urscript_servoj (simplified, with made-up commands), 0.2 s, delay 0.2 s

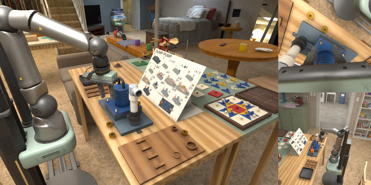R joints 38 -13 2 125 6 65 -75, 306 -162 161, 9 4 -100, -60 80 -2, 41. Torso joints 373. Base. Camera 105 -837 542, 42 78 -47, 88 -48 -1
servoj([0.6548, -0.2268, 0.0420, 2.1790, 0.1002, 1.1409, -1.3038])
rq_move(160)
set_torso([0.373])
set_base([0.000, 0.000, 0.0000])

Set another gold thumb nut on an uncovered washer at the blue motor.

servoj([0.7234, -0.1852, 0.0611, 2.3921, 0.1400, 0.8307, -0.8933])
